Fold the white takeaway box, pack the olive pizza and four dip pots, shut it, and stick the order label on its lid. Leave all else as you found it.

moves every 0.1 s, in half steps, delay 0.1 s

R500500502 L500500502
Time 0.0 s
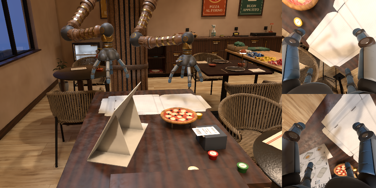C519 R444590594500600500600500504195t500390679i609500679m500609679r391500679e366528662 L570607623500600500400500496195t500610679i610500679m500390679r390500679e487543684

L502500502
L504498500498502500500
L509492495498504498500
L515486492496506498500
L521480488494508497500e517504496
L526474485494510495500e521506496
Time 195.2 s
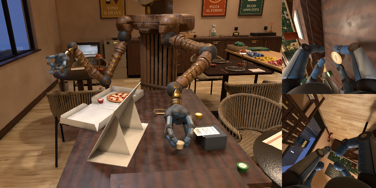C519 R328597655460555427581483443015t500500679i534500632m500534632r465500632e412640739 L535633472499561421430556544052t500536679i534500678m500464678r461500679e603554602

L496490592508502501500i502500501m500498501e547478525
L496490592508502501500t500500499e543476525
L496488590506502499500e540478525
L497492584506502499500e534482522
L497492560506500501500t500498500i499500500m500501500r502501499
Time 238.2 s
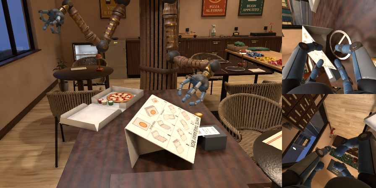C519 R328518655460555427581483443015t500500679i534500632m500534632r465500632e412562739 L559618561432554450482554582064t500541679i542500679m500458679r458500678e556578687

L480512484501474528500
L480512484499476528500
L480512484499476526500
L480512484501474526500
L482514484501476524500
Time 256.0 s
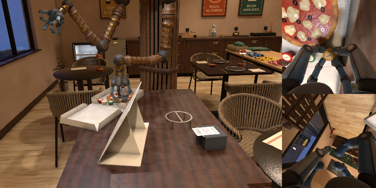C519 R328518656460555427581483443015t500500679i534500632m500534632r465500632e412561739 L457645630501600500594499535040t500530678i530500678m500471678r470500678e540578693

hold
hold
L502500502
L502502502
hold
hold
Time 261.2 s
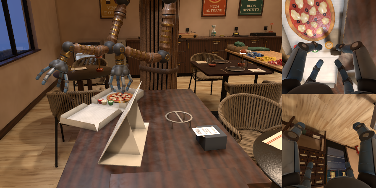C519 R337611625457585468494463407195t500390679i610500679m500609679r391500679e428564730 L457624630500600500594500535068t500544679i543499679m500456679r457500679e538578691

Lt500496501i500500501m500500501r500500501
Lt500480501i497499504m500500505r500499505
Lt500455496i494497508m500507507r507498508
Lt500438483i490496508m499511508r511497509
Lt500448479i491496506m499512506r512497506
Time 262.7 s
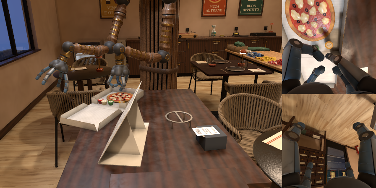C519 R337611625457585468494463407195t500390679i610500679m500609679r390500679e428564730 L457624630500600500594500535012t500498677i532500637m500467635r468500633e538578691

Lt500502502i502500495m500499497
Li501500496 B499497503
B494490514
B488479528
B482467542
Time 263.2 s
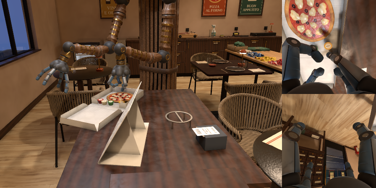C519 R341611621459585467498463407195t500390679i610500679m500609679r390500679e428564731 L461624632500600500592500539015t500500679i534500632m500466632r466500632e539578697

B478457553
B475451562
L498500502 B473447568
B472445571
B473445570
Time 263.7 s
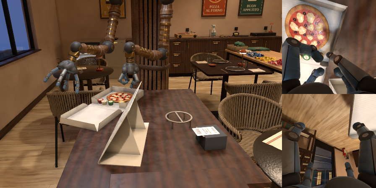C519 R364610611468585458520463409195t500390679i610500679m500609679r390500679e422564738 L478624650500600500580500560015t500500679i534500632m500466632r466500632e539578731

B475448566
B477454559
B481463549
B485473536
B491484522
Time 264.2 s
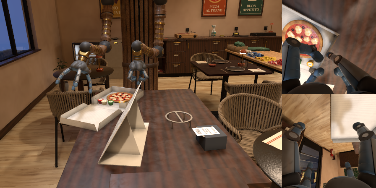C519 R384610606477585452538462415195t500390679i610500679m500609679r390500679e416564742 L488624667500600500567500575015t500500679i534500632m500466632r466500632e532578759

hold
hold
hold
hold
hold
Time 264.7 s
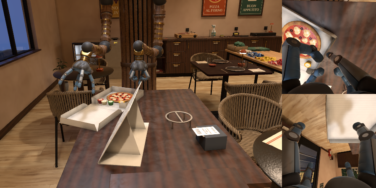C519 R387611605478585452539463416195t500390679i610500679m500609679r390500679e416564742 L490624668500600500565500576015t500500679i534500632m500466632r466500632e531578760

hold
hold
hold
hold
hold
R498520502t500504500i496500500m500495500r504500500 L495504506500516502500
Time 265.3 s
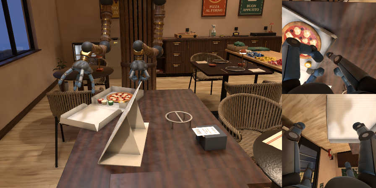C519 R386611606478585452539463416195t500390679i610500679m500609679r390500679e416564742 L490624668500600500565500576015t500500679i534500632m500466632r466500632e531578761

R496540502t500510500i490500500m500490500r510500500 L493508509498532504500
R496546502t500512500i488500500m500488500r512500500 L493510509498538504500
R496544500t500510500i489500500m500488500r511500500 L491510509498538504500
R494542497t500507500i489500500m500488500r511500500 L491510507498536504500
R493540493t500505500i489500500m500488500r511500500 L491510509498536504500
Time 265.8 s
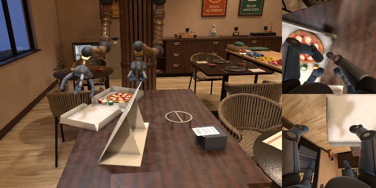C519 R385621605478585452539463416171t500404679i596500679m500594679r404500679e416564742 L487626670497600499585503553015t500500679i534500632m500466632r466500632e532578763

R491536489t500505500i489500500m500488500r511500500 L491510509500538504500
R489534487500498500500t500507500i489500500m500488500r511500500 L491510509499538506500
R488532483t500508500i489500500m500488500r511500500 L493510507497536506500
R488530479t500509500i489500500m500488500r512500500 L493510509498536504500
R489526477t500509500i488500500m500488500r512500500 L491516509498534504500
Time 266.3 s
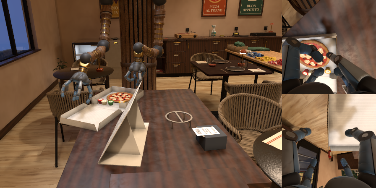C519 R382631601478585452540463416142t500414679i579500679m500576679r421500679e414560736 L485628672492600499598508520015t500500679i534500632m500466632r466500632e533578765

R487522472t500509500i488500500m500488500r512500500 L491526507498530504500
R485520472t500509500i488500500m500488500r512500500 L495532506500526504500
R485518474t500509500i488500500m500488500r512500500 L495532506500522502500
R492510483t500510500i488500500m500488500r512500500 L498524504498514502500
R497504492t500511500i488500500m500488500r512500500 L500512504
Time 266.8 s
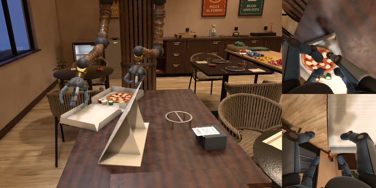C519 R379637593478585452540463416110t500429679i561500679m500558679r439500679e411553727 L483635673490599501599510494015t500500679i534500632m500466632r466500632e533579767

Rt500512500i487500500m500488500r512500500
Rt500512500i487500500m500488500r513500500 L500500504500500500500
Rt500513500i487500500m500488500r513500500 L500500502
Rt500513500i487500500m500488500r513500500
Rt500513500i487500500m500488500r513500500
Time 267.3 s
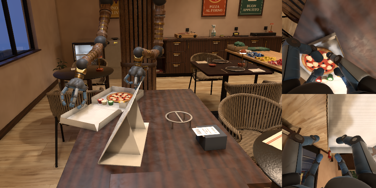C519 R378637592478585452540463416073t500448679i542500679m500540679r458500679e411552726 L482636673490599501599510493015t500500679i534500632m500466632r466500632e533579767

Rt500513500i494500500m500494500r506500500
Rt500513500i494500500m500495500r506500500
Rt500507499i497500499m500498499r503500499
Rt500507497i485500495m500487495r515500495
R500502502t500503500i496500500m500497500r504500500 L500506502
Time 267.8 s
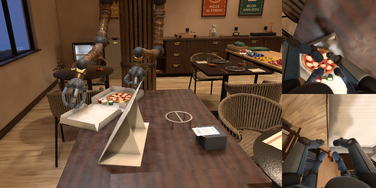C519 R378637592478585452540463416045t500466679i531500679m500530679r469500679e411552726 L482636673490599501599510493015t500500679i534500632m500466632r466500632e533579767

R500514502t500503501i497500501m500497501r503500501 L500524502
R500528502t500502501i499500502m500500502r501500502 L500542500
R500536502t500505500i496500500m500496500r504500500 L500550498
R500536502t500505500i495500500m500495500r505500500 L500550498
R500534502t500505500i495500500m500495500r505500500 L500540500
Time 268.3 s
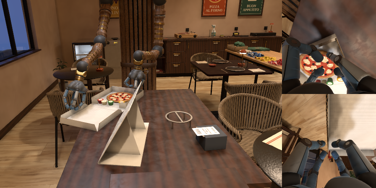C519 R378643592478585452540463416033t500472679i523500679m500524679r477500679e410549723 L482645673490599501599510493015t500500679i534500632m500466632r466500632e533579767

R500530502t500505500i495500500m500496500r505500500 L502528502
R500518504t500505500i494500500m500495500r505500500 L502522502
Rt500505500i494500500m500495500r506500500 L500526502
Rt500505500i494500500m500495500r506500500 L500526502i500501502
R502502500t500505500i494500500m500495500r506500500 Li501501506
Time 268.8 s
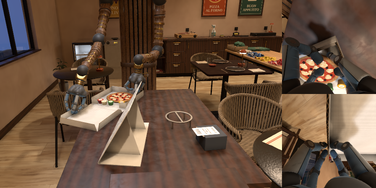C519 R378648592478585452540463416018t500479679i516500679m500517679r483500680e409547720 L482650673490599503599511493015t500500679i533499627m500466632r466500632e533578765

Rt500505500i494500499m500495500r501500499
Rt500505500i499500499m500495500 Li500501508
Rt500505500m500494500 Li500502508
Rt500500499i500500499m500494499 Li500502508
Rt500504498i494500497m500494496r506501497 L502522502i500502508
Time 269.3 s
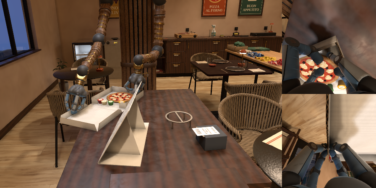C519 R378648592478585452540463416007t500485680i514500679m500512680r484499679e409547720 L482650673489599504599511493015t500500679i534500629m500466632r466500632e532578764

Rt500509494i485500492m500487491r514501492 Li499502506
Rt500512494i483500491m500485490r516501491 Li499502507
hold
Rr513502493 Li499502507
Li500502507
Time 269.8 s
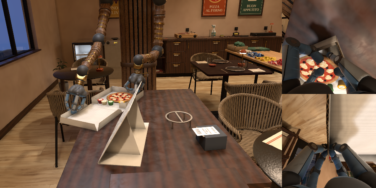C519 R378648592478585452540463416004t500487679i511500679m500511679r487498678e409547720 L482649673490599505599511493015t500500679i533500631m500466632r466500632e532578764

Li500502507
R502492502498502500500 Li500502507
R502478504496502502500
R505462511494500503500 Li500502507
R510448517492500503500t500511493i483499489m501483489r513503492
R511442523491500505500t500513492i480499487m501480487r516503491
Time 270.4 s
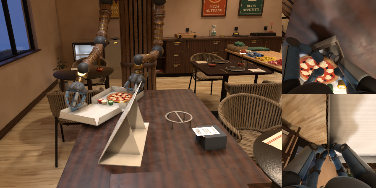C519 R379640594477582448540459418004t500487679i511500679m500511679r487498678e412555730 L482649673490599505599511493015t500500679i533500632m500466632r466500632e532578764

R516434534489500507500t500514491i479499486m501479486r517503490
R521426543487500507500m501479487
R526426551487500507500i479498487r516503491
R530430560487500507500t500513492i480499487r515504491
R533436566485500506500 Li500502505
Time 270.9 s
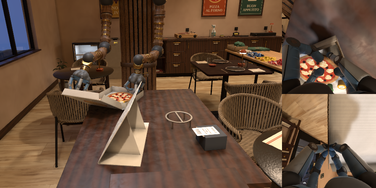C519 R384619605472573438543452424004t500487678i511501678m500511679r489498677e416569752 L482649673490599505599511493015t500500679i533500633m500466632r466500632e532578764

R534444572485502506500
R537454579487502507500
R541464583487500507500
R543476587485500506500m501479487r514505492
R542484591485502506500
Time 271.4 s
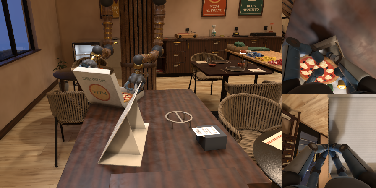C519 R393605626468561428547444432004t500487678i511501678m500511679r489498677e419577779 L482649673490599505599511493015t500500679i533500633m500466632r466500632e532578764

R544496593485502506500
R542506591485500508500
R542518589483500510500 Li500502504
R541526587481502510500t501514492m501479486r513505493
R537534583479502510500
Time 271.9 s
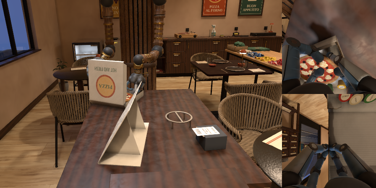C519 R404604650463545419551437442004t500487678i511501678m501511679r489498677e418578810 L482649673490599505599511493015t500500679i533500632m500466632r466500632e532578764

R534536576477500511500
R519524542489500505500
R495502491506500497500
R477486453517500492500
R474484445521500490500
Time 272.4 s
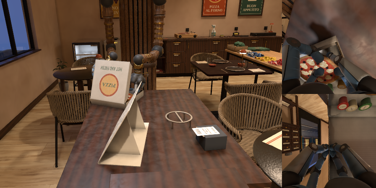C519 R406606655462540417553435445003t500488678i511501678m501511679r489499677e418577816 L482649673490599505599511493015t500500679i533500632m500466632r466500632e532578764

R474484445519500490500
R474486443517500492500t501513492m501478486r512505493 Li500502505
R481490458511500495500
R492496481t501513492
Rt501512492m501477485
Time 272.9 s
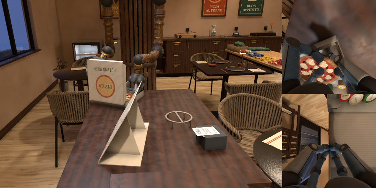C519 R401603644465552422550440437003t500489678i511501678m501512679r489499678e419579801 L482649673490599505599511493015t500500679i533500632m500466632r466500632e532578764

Rt501512492 Li500502505
Rt501512492r512505493
Rt501512492m500477485
Rt501512492r511505493 L502494502
Rt501512493r511506493 L502448502
Rt502512493 L501414494489504509500i500500501
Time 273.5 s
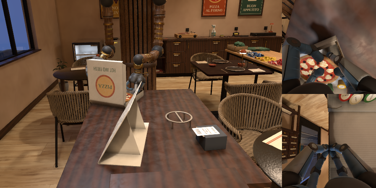C519 R401603643465552422550440437003t500488677i511501678m501511679r489499677e419579801 L482647673490599504599510493015t500500679i533502636m500466632r466500632e533579765

Rt502512493 L500408484485512523500i501499496
Rt501508496i485498491m500483490r506505497 L499416476485516528500i501498496
Rt501508496 L499418472486516531500i501499497
Rt502508495i484499490m500481489 L497416472486516533500
Rt502508495m500482489 L497418472486516533500i500500499
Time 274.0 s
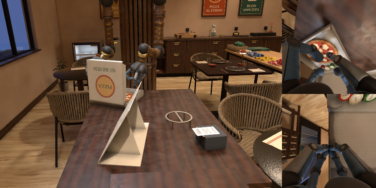C519 R401603643465552422549440437004t500488678i511501678m501512679r488499678e419579801 L481623667468595494593530479015t500500679i534500633m500466632r466500632e535579768

Rt501508495i485499492r506505497 L491418469488516531500
Rt502509494i483499490m500480487r508505495 L484416466491516529500
Rt502511494i481499489m500478486r510505495 L474416461493516523500
Rt502512493i479499487m500476484r512505493 L465416454496516520500
Rt502510494i482499489m500479486r508505495 L457416451498516518500
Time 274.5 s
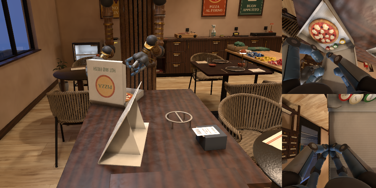C519 R401603643465552422549440437003t500488678i511501679m501511679r488499678e419579801 L474597655443582493577550461015t500500679i534500632m500466632r466500632e533577755

Rt502511494i481499488m500477485r510506494 L453416450500518516500
Rt502512493i480499487m500476484r511506493 L451416450498518514500
Rt502512493 L451418450498516514500
Rt502511493 L447426448501512512500
Rt502511493i479498487 L440438443501510508500
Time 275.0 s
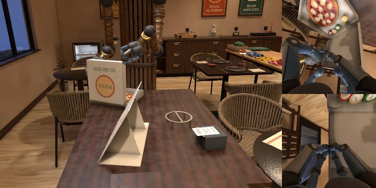C519 R401603643465552422550440437003t500488678i511502678m501511679r488499678e419579801 L462576642433575501565558451015t500500679i534500632m500466632r466500632e527569730

Rt502511493r511506494 L430452440502506504500
Rt502511493 L423466437504502502500
Rt502511493i479499486 L419482437504500500500
Rt502511493 L420496441502498498500
Rt502511493 L431524454
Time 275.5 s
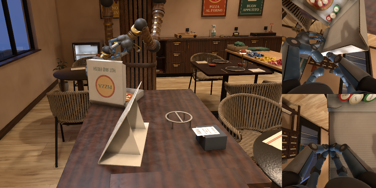C519 R401603643465552422549440437003t500488678i511501678m501511679r488499678e419579801 L442566625432573507561562450015t500500679i534500632m500466632r466500632e517556709

Rt502511494 L449556470
Rt502511494r510506494 L473558491
Rt502511494i478499486 L497530510
Rt502511493 L506510515
Rt502511493 L505506511
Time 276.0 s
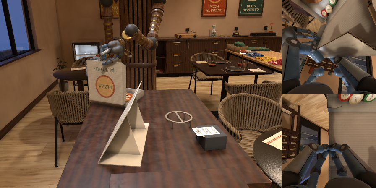C519 R402603644465552422550440437003t500488678i511501678m501511679r488499678e419579802 L433574620432573507562562451014t500500679i534500632m500466632r466500632e515555708

Rt502511493
Rt502511494 Lt500501500
R500498500500502500500t502510494i479500486r509504495
R500498502t501505497i489500494m500488493r504503498
Rt500500499i499500500m499500500r500501500 Li501500501
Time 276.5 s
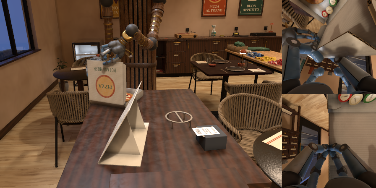C519 R402603644465552423549440437004t500488678i511501679m501511679r488499678e419579801 L433574620432573506562561451014t500500678i534500632m500466632r466500632e515555708

R500500504t500499500i501500500m500501500r499500500 Lt500501501
R501500506t500499500i501500500m500502500r498501500
Rt500499499i501500499m500501499r498501499 Lt500501501
R503502506t500497499i502500499m500502499r497501499
R515506530t500492500i508499499m499508499r491501500
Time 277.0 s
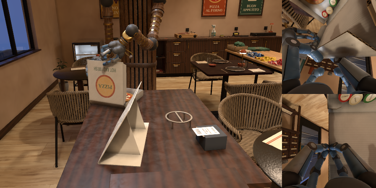C519 R402603644464552422549440437010t500485678i514501679m501515679r486499677e419579802 L433575620432573506562561451016t500501679i535500632m500466632r466500632e515556709

R533512568502500498500t500491501r492501501
R546520590504500498500t500495501m499506500
R552526592506500497500t500500501r498500502 Lt500500499i499500500
R552532588509500495500r500500501 Lt500499499
R550534588511500495500t500501500e487486563
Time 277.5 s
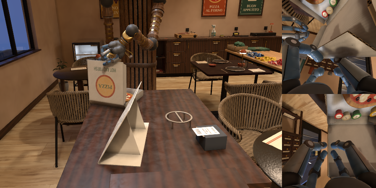C519 R413608666466557425548442434024t500478679i522501678m500522679r478500679e418577821 L433575620432573506562561451015t500500678i534500632m500466632r466500632e515556709

R552534588511500495500
R552534588510500497500
R553536586511500495500
R555538585511500495500
R562538577513500495500 Li500501500
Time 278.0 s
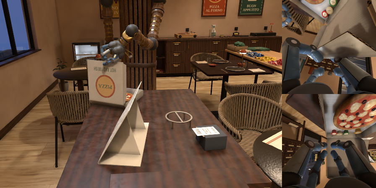C519 R427617690469565431545446429024t500478679i522501678m500522679r478500679e415572837 L433575620432573506562561451015t500500678i534500632m500466632r466500632e515555709

R567542570515500494500
R572546560517500492500 Lt500501501
R576548555517500492500
R575552551517500492500
R569556546519500492500
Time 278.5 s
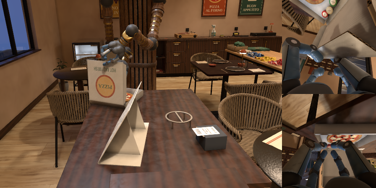C519 R447630707473576441542454422024t500478679i522501678m500522679r478500679e416571840 L433575620432573506562561451016t500501679i534500632m500466632r466500632e515555709

R553568534519500492500 Lt500499500
R532580518519500490500 Lt500499499
R510568497515500492500 Lt500501500
R495534477 Lt500498498
R491508477 Lt500500499i499501499
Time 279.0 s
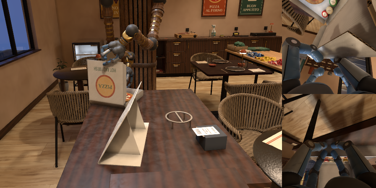C519 R454646710478585452539463416024t500478679i522501678m500522679r478500679e418573833 L433575620432573506562561451015t500500679i534500632m500466632r466500632e515555709

Lt500499500
hold
R498502502
Lt500501500
L507502525498498498500
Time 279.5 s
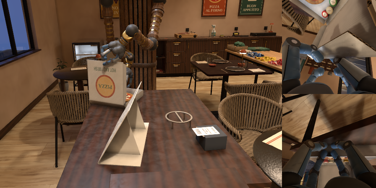C519 R453646708478585452539463416024t500478679i522501678m500522679r478500679e419574832 L433575620432573506562561451014t500499679i534500632m500466632r466500632e515555709

L520506559494498495500t500501500i500500501
L529512580492498495500
L531514586493496493500
L529518584495496491500i501499500
L527524582497498492500
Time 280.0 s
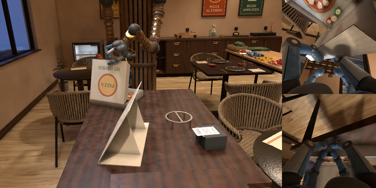C519 R453646708478585452539463416024t500478679i522501678m500522679r478500679e419574832 L440578639437578499567554450015t500500679i534500632m500466632r466500632e521567727

L529530580497498492500
L530536576499496492500
L530542574503496490500
L528548570505496489500
L527554561507496489500
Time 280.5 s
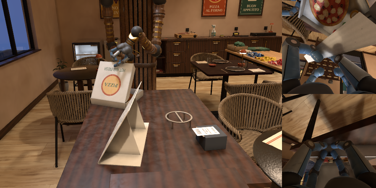C519 R453646708478585452539463416024t500478679i522501678m500522679r478500679e419574832 L448588659444583497574548453015t500500679i535500632m500466632r466500632e527575746

L526560553509496489500
L523564543509496489500
L519570532510496487500
R510498499494500503500 L512574517509496489500t500500501
R525492497485500506500 L506578501509496489500
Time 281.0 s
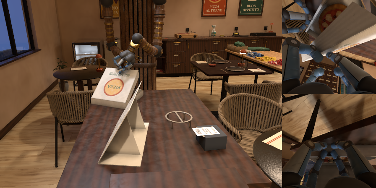C519 R454646708477584450540461417024t500478679i522501678m500522679r478500679e419574832 L454606669453588502580544460015t500500679i535499632m500466632r466500632e530577757

R535490496481500508500 L500578486509496489500i499501500
R537488492481500510500 L493578471509496491500t500501500
R534486486481500510500 L490578463509496491500t500500499
R530484483481500508500 L489576458509496491500t500498499
R521488488485500506500 L493558471505498492500t500501500
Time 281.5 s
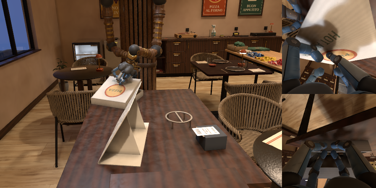C519 R463641704471572437543451424024t500478679i522501678m500522679r478500679e419575829 L453627661460591510585541467013t500498678i534500632m500466632r466500632e526575747

L499532490t500502501
L502518502498498500500
L501516508t500503502
L501512506t500503501
Lt500503501
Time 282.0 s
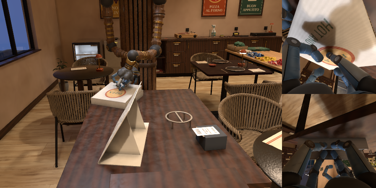C519 R464641704470569435544449426024t500478679i522501678m500522679r478500679e419575828 L453633660462592510586540468013t500498678i534500632m500466632r466500632e526575746

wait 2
Lt500503502
hold
R500502502
Lt500505503
hold
R500502502 Lt500506503
Lt500506503
R500502502
R494502495 Lt500506504
